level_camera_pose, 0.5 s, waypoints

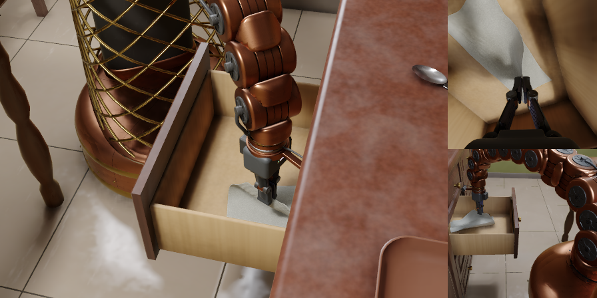R 37 852 674, 0 100 0, -63 0 -78, 2. Camera 1419, -3 74 68, 100 5 0
R509713419500600500437500422002

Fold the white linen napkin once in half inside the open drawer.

R503717418500600500437500422000
